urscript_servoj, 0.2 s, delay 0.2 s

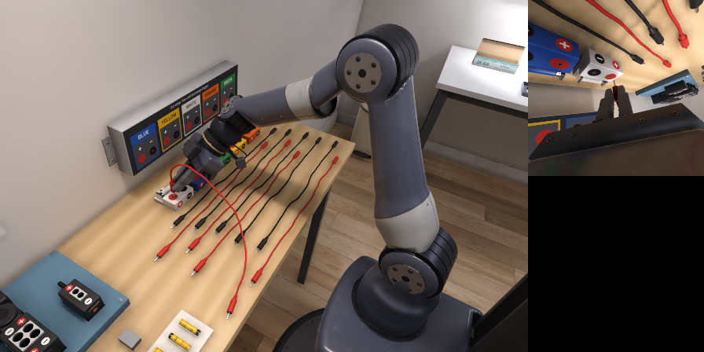R joints 8 34 88 55 50 -99, 594 66 71, 39 58 -71, -83 55 -1, 10. Torso joints 361. Base. Camera 146 486 625, 35 -67 -66, -86 -51 7
servoj([0.1429, 0.6010, 1.5289, 0.9665, 0.8797, -1.7276])
rq_move(231)
set_torso([0.361])
set_base([0.000, 0.000, 0.0000])

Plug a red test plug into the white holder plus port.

servoj([0.1428, 0.6251, 1.5151, 0.9734, 0.8739, -1.7382])
rq_move(255)
set_base([0.000, 0.000, -0.0001])
